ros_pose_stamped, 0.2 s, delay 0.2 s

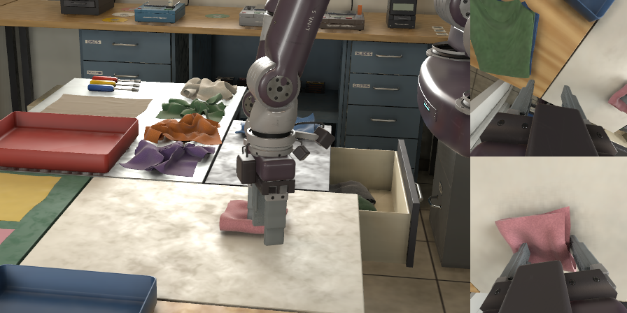R 448 -94 820, 1 16 -99, -3 -99 -16, 82. L 399 302 973, 0 0 -100, 35 -94 0, 56. Base. Camera 330 1312 1456, 11 -93 -34, -99 -12 2
right_pose: {position: {x: 0.4482, y: -0.0941, z: 0.8199}, orientation: {x: -0.997, y: 0.015, z: -0.001, w: 0.078}}
right_gripper: {position: 0.0823}
left_pose: {position: {x: 0.3986, y: 0.3024, z: 0.9733}, orientation: {x: 0.984, y: 0.177, z: 0.001, w: 0.001}}
left_gripper: {position: 0.0564}
base: {forward: 0.0000, left: 0.0000, turn_left: 0.000}

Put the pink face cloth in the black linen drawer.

right_pose: {position: {x: 0.4470, y: -0.0891, z: 0.8185}, orientation: {x: -0.995, y: 0.017, z: 0.002, w: 0.096}}
right_gripper: {position: 0.0763}
left_pose: {position: {x: 0.3992, y: 0.3028, z: 0.9730}, orientation: {x: 0.984, y: 0.177, z: 0.001, w: 0.002}}
base: {forward: 0.0000, left: 0.0001, turn_left: 0.000}
